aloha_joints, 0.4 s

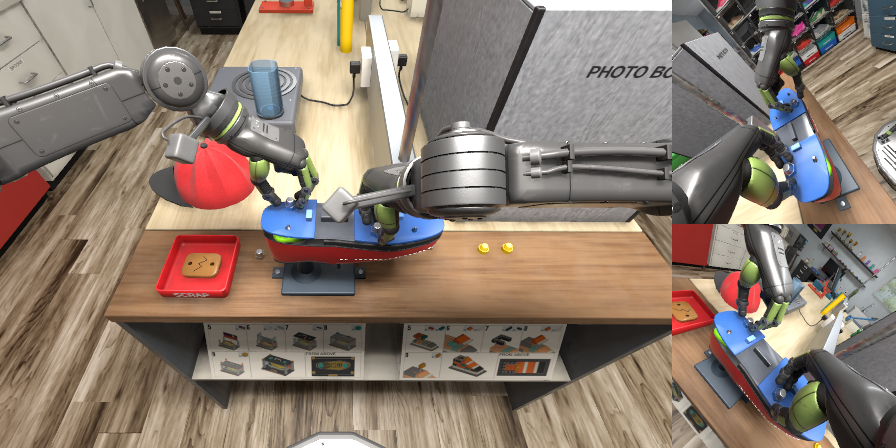R joints 90 38 -86 131 55 -85 78, 412 -61 1008, 3 0 -100, 96 27 3, 25, tips 14 27 124, 25 67 125, 7 66 125, -10 42 59, -22 41 54. L joints 88 42 -83 97 109 -62 -33, 469 78 1010, -1 -3 -100, -10 99 -3, 21, tips 15 -29 124, 25 -65 126, 5 -64 125, -10 -42 56, -22 -42 51. Torso joints 423. Base. Head 0 50. Camera 101 1 1388, 64 0 -77, 0 -100 0
[1.536, 0.731, -1.453, 1.699, 1.910, -1.087, -0.570, 0.21, 0.015, -0.029, 0.124, 0.025, -0.065, 0.126, 0.005, -0.064, 0.125, -0.010, -0.042, 0.056, -0.022, -0.042, 0.051, 1.576, 0.664, -1.500, 2.288, 0.957, -1.478, 1.361, 0.26, 0.014, 0.027, 0.124, 0.025, 0.067, 0.125, 0.007, 0.066, 0.125, -0.010, 0.042, 0.059, -0.022, 0.041, 0.054, 0.423, 0.000, 0.000, 0.000, -0.001, 0.872]

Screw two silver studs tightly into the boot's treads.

[1.744, 0.797, -1.721, 1.978, 1.423, -0.859, 0.426, 0.25, 0.015, -0.028, 0.124, 0.024, -0.067, 0.125, 0.006, -0.066, 0.125, -0.010, -0.041, 0.062, -0.022, -0.040, 0.055, 1.543, 0.831, -1.475, 2.177, 1.271, -1.034, 0.533, 0.26, 0.015, 0.028, 0.124, 0.024, 0.067, 0.125, 0.007, 0.066, 0.125, -0.010, 0.040, 0.065, -0.021, 0.040, 0.057, 0.424, 0.000, 0.000, 0.000, 0.000, 0.872]
